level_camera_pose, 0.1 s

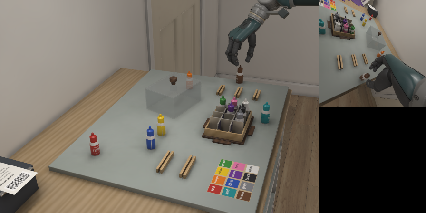R 259 494 1201, 0 100 -1, -93 -1 -38, 33, tips 15 23 124, 24 70 126, 7 71 126, -10 40 66, -21 39 60. Base. Camera 596, -2 48 87, 100 5 0
R565624550500600499407499462033t500500500i500500500m500500500r500500500l500500500 B500500500

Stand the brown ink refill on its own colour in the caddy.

R565624551500600499407500462033t500501500
